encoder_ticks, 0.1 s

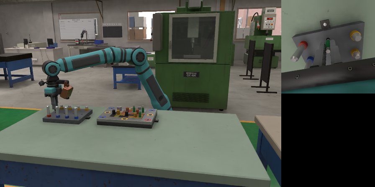R joints 36 23 74 0 82 -137, 733 -491 911, 0 0 -100, -98 -19 0, 11. Camera 1772 459 1331, -90 -36 -26, -37 93 -1
2459,2315,2892,2047,2981,486,11

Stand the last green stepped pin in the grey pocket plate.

2442,2291,2888,2047,3010,520,9
